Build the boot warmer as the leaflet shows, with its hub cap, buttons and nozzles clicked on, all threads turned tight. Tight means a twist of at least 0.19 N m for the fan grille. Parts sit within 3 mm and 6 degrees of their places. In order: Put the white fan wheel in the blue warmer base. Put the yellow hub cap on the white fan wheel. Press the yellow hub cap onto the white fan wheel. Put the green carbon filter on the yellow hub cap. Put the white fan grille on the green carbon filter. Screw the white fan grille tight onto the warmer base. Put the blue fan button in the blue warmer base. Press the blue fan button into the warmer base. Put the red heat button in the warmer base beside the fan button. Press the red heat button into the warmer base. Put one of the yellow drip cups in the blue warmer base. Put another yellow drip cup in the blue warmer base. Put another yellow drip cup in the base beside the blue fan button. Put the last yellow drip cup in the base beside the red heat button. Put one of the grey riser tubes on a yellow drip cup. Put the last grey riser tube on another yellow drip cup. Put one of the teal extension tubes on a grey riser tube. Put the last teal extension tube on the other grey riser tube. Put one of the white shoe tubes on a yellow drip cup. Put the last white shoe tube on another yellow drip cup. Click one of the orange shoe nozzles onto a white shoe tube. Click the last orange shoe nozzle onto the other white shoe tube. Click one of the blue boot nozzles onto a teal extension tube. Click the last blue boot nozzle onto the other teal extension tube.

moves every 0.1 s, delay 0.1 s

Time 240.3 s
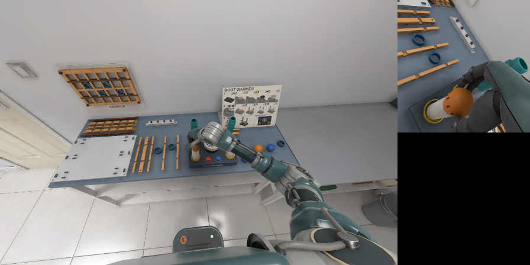C551 R494646349500600500441500581049t512514624i525578626m505578625r490543556l478542551e579612289

R506473498t502494500i499507500m501508500r500498506l501498506
R513480496500501500500t501498500m501502500l500499503
R523486493t501500500
R531489491500502500500t501501500m500499500r500500502l500500502
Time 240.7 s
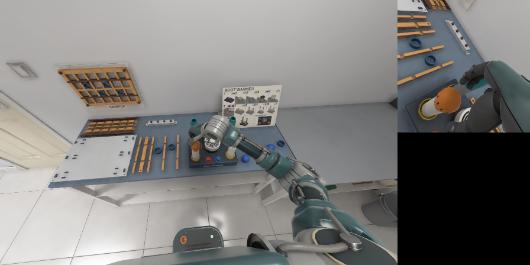C551 R498637349499600500442500582065t514506624i524586626m506587625r490540562l478540556e582608290

R537495490r500500502
R540501491500502499500r500500502e535483478
R544506491500502499500r500500502l500500502e538479474
R547507492500503500500
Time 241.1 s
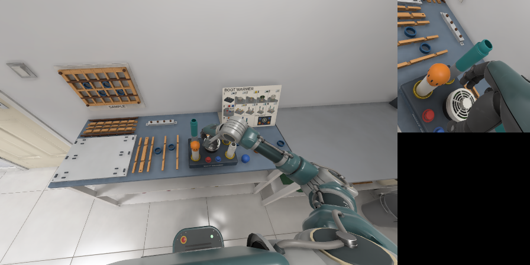C551 R511635346500600500444500583064t515507624i524587626m506587625r490540564l478540558e594603283

R550508493
R550508496500502500500
R549508499500503500500
R548508502500503500500
